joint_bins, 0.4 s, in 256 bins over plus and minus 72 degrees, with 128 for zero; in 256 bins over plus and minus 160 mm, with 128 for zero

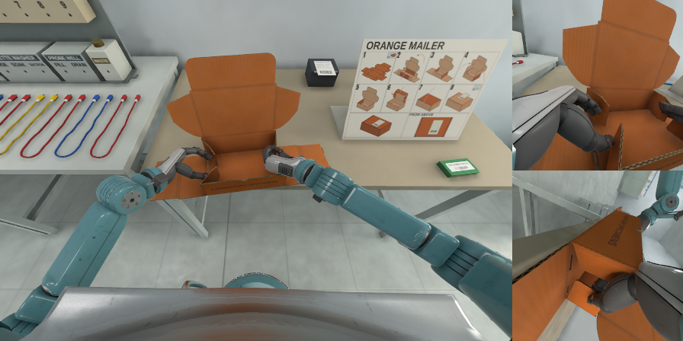R joints 32 35 -55 115 4 -29 -41, 526 -52 54, 93 5 -35, -5 100 0, 0, tips 16 39 123, 21 51 125, 6 51 124. L joints 1 30 -9 124 39 -45 51, 466 152 47, 21 -76 -61, -97 -22 -6, 50, tips 16 -19 125, 21 -81 126, 4 -87 125. Torso joints 259. Base. Head 1 57. Camera 156 1 501, 55 1 -84, 2 -100 0

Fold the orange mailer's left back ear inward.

128 128 128 128 128 128 128 0 128 128 128 128 128 128 128 128 128 119 146 139 125 151 139 120 194 127 150 129 129 114 128 128 121 129 128 128 128 128 128 128
